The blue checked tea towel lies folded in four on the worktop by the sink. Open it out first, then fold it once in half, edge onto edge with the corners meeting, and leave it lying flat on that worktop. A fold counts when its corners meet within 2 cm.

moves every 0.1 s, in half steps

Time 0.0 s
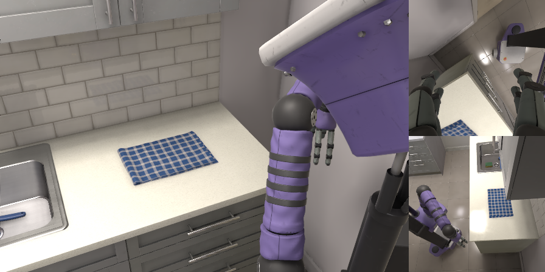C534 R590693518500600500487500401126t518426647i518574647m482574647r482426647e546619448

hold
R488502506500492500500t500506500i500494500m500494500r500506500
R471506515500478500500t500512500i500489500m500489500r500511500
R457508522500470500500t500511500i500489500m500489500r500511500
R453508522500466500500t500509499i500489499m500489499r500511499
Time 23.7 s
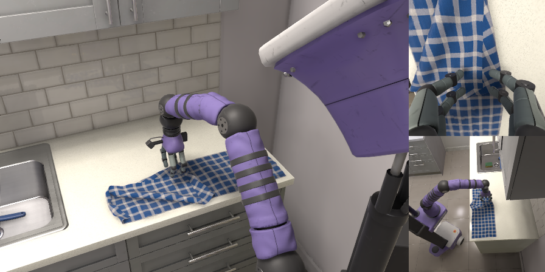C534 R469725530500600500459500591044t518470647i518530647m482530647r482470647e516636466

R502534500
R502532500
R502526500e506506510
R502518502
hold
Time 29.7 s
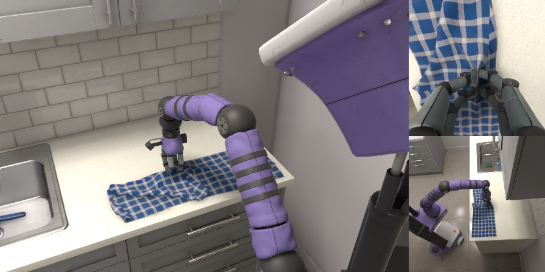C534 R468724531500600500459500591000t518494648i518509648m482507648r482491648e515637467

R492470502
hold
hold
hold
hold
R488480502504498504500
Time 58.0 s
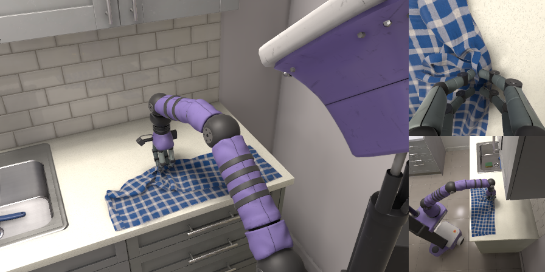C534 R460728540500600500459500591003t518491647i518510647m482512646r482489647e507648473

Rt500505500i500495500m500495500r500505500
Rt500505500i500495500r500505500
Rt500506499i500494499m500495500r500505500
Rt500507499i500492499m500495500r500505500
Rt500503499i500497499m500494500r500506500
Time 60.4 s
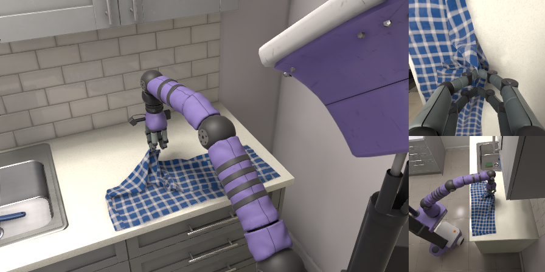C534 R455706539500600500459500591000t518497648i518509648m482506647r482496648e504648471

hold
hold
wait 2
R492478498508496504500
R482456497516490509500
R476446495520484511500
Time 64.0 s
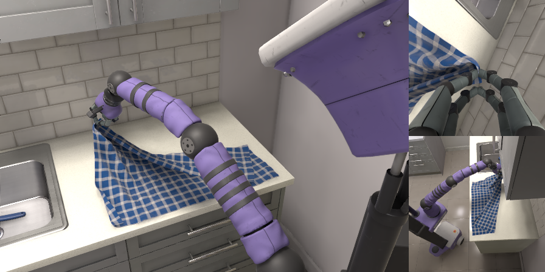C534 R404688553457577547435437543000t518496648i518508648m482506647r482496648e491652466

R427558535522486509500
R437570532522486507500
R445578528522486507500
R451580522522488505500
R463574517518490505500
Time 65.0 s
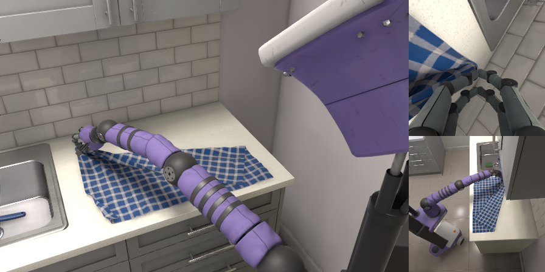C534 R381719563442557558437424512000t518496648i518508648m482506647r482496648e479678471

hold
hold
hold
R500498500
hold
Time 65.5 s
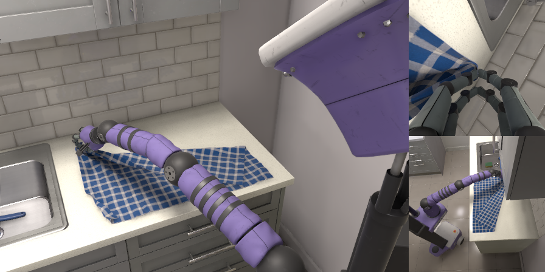C534 R381719564442557558437423513000t518496648i518508648m482506647r482496648e480678471

hold
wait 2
R498510500
R498520502
R498528502
R498530502502500500500
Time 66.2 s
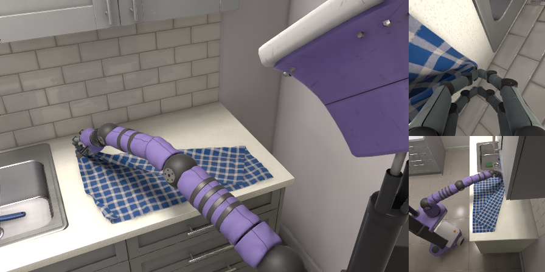C534 R381723564442557558437423513000t518496648i518508648m482506647r482496648e479680472

R498528500
R498520500i500476487r500522488
R500508502t501510494i500483491m500486492r500514492
Rt501497497i500498496m500500497r500499497
Rt501488499i500508499m500510499r500489499
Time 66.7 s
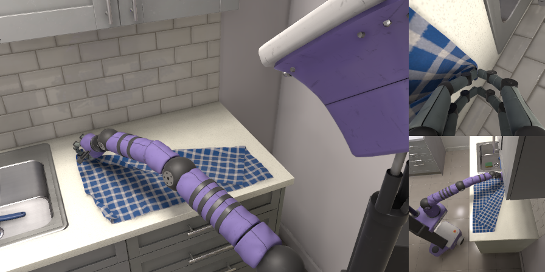C534 R381727564442557558437423512000t518494647i518507647m482507647r482495647e478683472

Rt501488499i500510499m500510500r500488500
Rt500489500i500510500
Rt500496500i500505501
Rr500498500
Rt500501500
Ri500499500
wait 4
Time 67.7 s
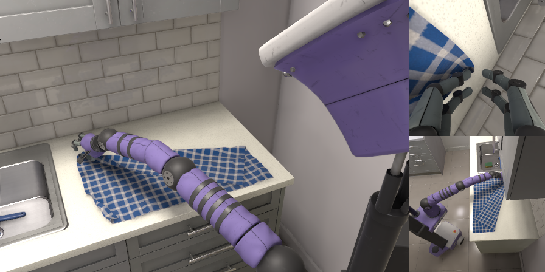C534 R381727564442557558437423512018t518483646i518517647m482516647r482483647e478682472

R508476494496500496500t500495500i500505500m500506500r500494500
R520450487494502492500t500489500i500511500m500512500r500489500
R539434479490504490500t500488500i500512500m500513500r500488500
R559438472484504489500m500509500
R573450469478510491500
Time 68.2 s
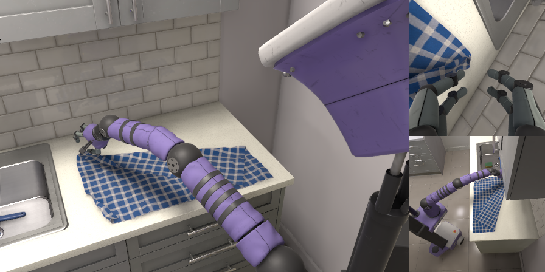C534 R389715560447565554432429519041t518471647i518528647m482529647r482472647e484667470

R581464469474518495500
R581476469474522497500e550426486
R585482471474524497500
R585486471474524495500
R583486471476522495500
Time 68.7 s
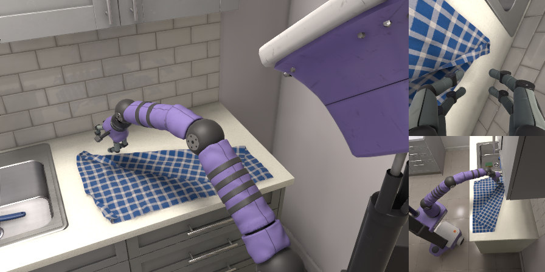C534 R412709551460579546437439549044t518470647i518529647m482530647r482470647e497646465

R583488471476524495500
R585490471476526495500
R583492473478526495500
R585494477478524495500
R585496479478526495500
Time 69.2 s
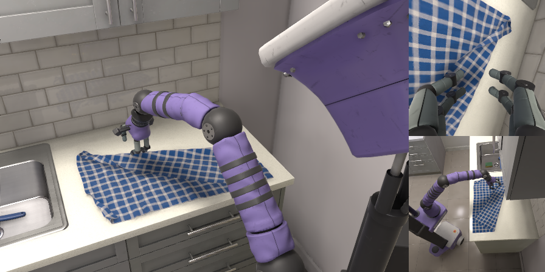C534 R436707543473589536450455574044t518470647i518530647m482530647r482470647e507634460

R585498479478526493500
R585502479480526493500
R587506483480526493500
R588506485480528493500
R586508485480528493500
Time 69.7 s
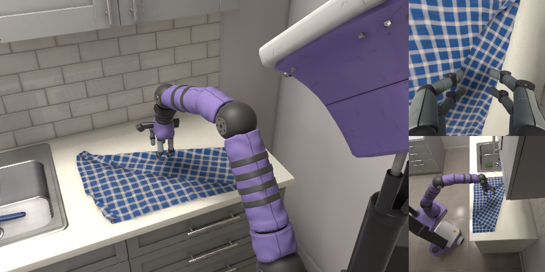C534 R460708537486596523469474591044t518470647i518530647m482530647r482470647e515629456

R585508483480528493500e528490501
R586508485482526493500
R586508485482526493500
R586508485482528493500
R588512485482528493500
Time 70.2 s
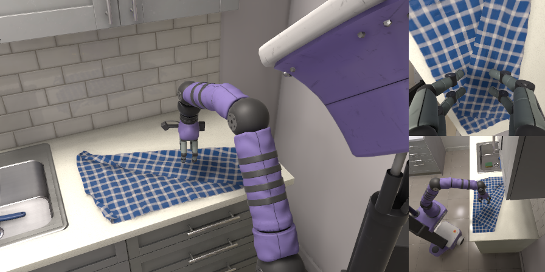C534 R484710533497600508494492599044t518470647i518530647m482530647r482470647e522626456

R590514485484528495500
R595518482490530496500
R599524480496532498500
R595532481500530500500
R590538485500526500500
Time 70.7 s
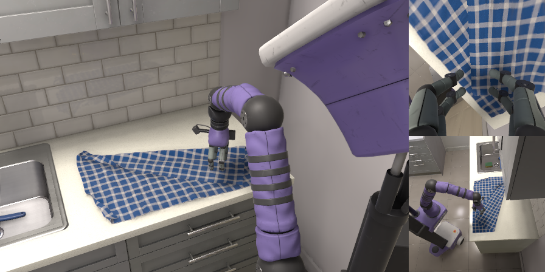C534 R511717527500600500522500597044t518470647i518530647m482530647r482470647e530623452

R570536487500514498500
R548528492500504498500
R524514495
R508504500
R500500500
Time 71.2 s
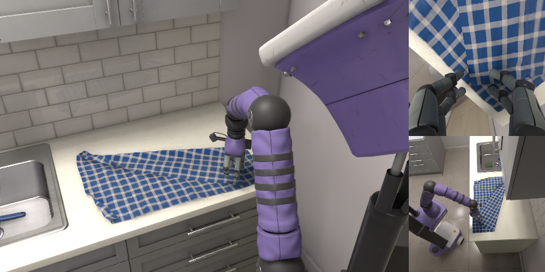C534 R522723525500600500529500596044t518470647i518530647m482530647r482470647e533622452

R500500500
R500502500
R498514498500494502500
R496528494500488502500e508506510
R498536494500486500500
R498536496500488500500
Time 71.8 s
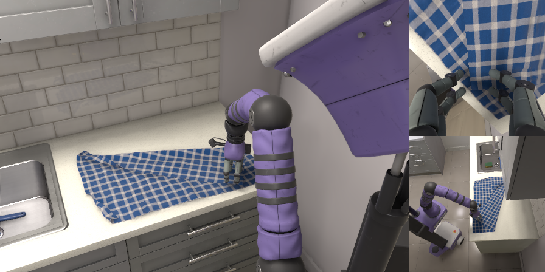C534 R522728525500600500522500598044t518470647i518530647m482530647r482470647e534623454

R498528496
R500520496500498500500
R500508498500498500500
R500502500
hold
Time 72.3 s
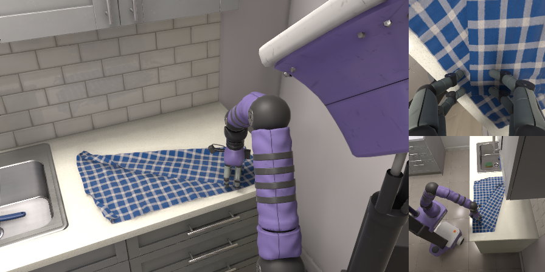C534 R521733524500600500518500598044t518470647i518530647m482530646r482470647e533624456

hold
Ri500501500
R500502500
hold
R500504500
Ri500501500
hold
Rt500503500i500498500m500498500r500503500
Rt500505500i500495500m500496500r500505500
Rr500505500
Rt500505500i500495500m500496500r500505500
Ri500496500m500496500
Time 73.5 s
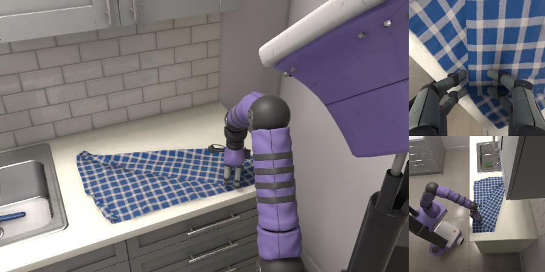C534 R521733524500600500518500598034t518475646i518525646m482527646r482475647e533624456

Rt500501500i500499500m500499500r500501500
Rt500504499i500494499m500494499r500507499
Rt500501500i500498500m500499500r500501500
Rt500502500i500497500m500498500r500503500
Rt500499500i500501500m500500501r500498500
Rt500499500m500499501
R500504498i500501500
Ri500500501
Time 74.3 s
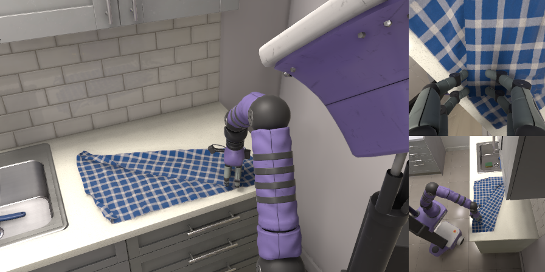C534 R521733524500600500518500598029t518478646i518523646m482523646r482477646e533624456

hold
Ri500500501
Rm500500501
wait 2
Rt500504500i500495500m500495500r500504500
hold
Rt500504500i500494500m500495500r500504500
R500504498t500504500i500495500m500495500r500504500
Rt500504500r500504500
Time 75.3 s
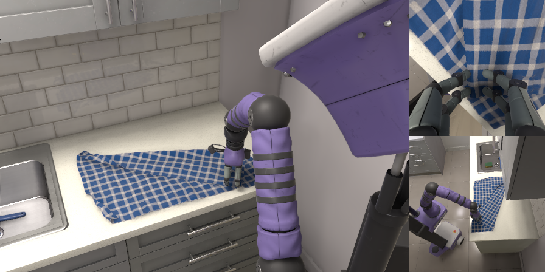C534 R521733524500600500518500598019t518482646i518517647m482517646r482481646e533624456

Rt500501500i500499500m500499500r500502500
Rt500505499i500491497m500493498r500507498
Rt500510496i500483493m500485494r500514494
Rt500513495i500479491m500481492r500519492
Ri500486494m500486494r500514494
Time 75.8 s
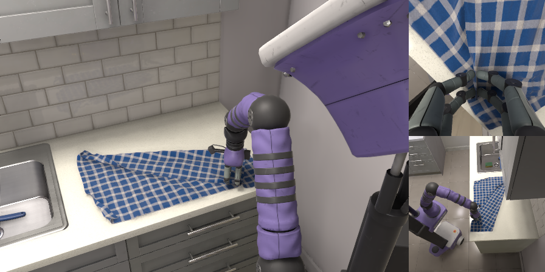C534 R521733524500600500518500598001t518490644i518507643m482507643r482491643e533624456

Rt500505499i500492498m500493498r500508498
R500504500t500503499i500495499m500496499r500505499
Rt500502500i500497500m500498500r500503500
Rt500501500i500499500m500499500r500501500
Rt500500501i500500501m500501501r500500501
Ri500501501r500499501
Rt500499501m500502501r500499501
R502504500i500501501
Rr500498501
Ri500501501m500502502
hold
Ri500502501
hold
R500498500
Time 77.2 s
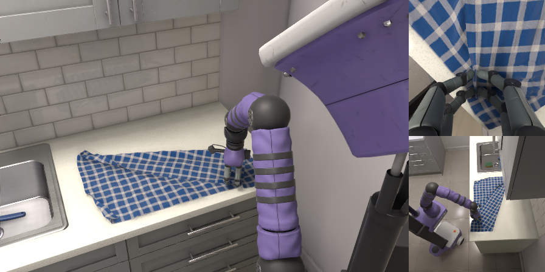C534 R521733524500600500518500598004t518489646i518509646m482508645r482489646e533624456

R500494500i500501501
R500494500t500503499i500496499m500497499r500504499
Rt500508497i500488495m500490495r500511495
Rt500512495i500482492m500483492r500518492
Rt500512495i500482491m500483492r500517492
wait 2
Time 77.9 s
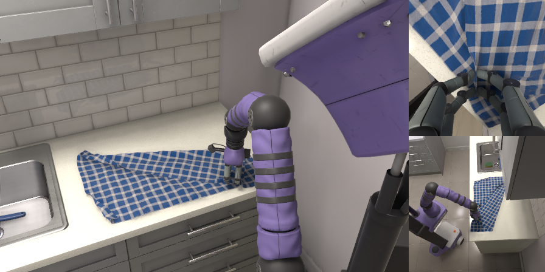C534 R521732524500600500518500598001t518491646i518508646m482507645r482491645e533624455

R500484504
R500466510
R499450514502500500500
R499442514
R499442514
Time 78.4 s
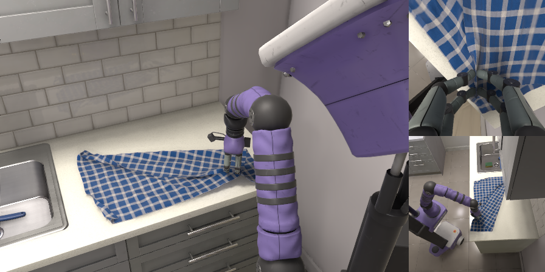C534 R521721527500600501518499598001t518491646i518508646m482507645r482491645e534623453

R499452514
R500472508
hold
R500500500
hold
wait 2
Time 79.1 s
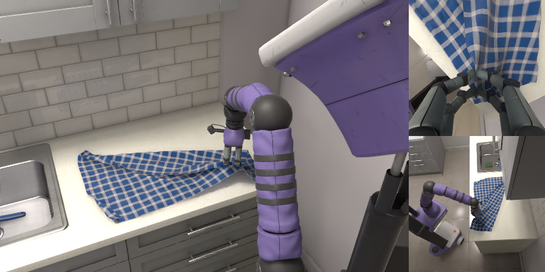C534 R521716528500600500518500598001t518491646i518508646m482507645r482491645e534622452

R500512496
R502526494498500500500
R502538492
R502542492
R500542490
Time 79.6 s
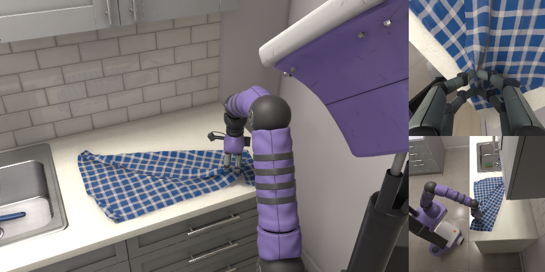C534 R521723527500600500518500598001t518491646i518508646m482507645r482491645e533623454

R500538490
R500530492
R500520494m500484492
R500510498t500507496i500488494m500490495r500511495
Rt500498499i500501498m500502499r500500499
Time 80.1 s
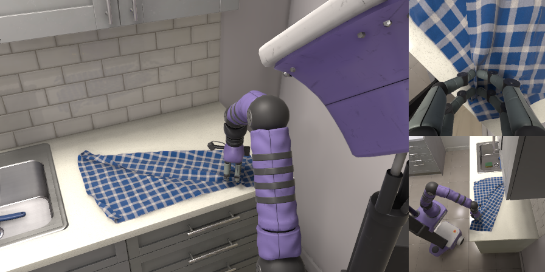C534 R521731525500600500518500598001t518491646i518508646m482507645r482491645e533624455

Rt500492501i500509501m500510501r500492501
Rt500491501i500511501m500512501r500490501
Ri500510502m500510502r500491502
Ri500505501m500504501r500496501
hold
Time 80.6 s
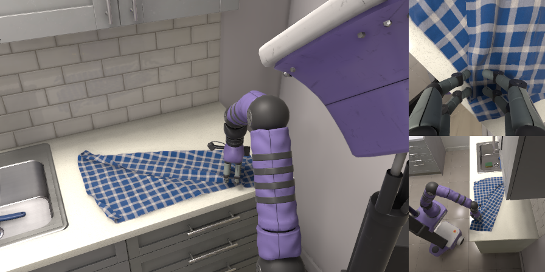C534 R521731525500600500518500598021t518482646i518518647m482518647r482482647e533624455

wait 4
R492500498
R482498497
R474498499
R474500501
R478502503500500498500
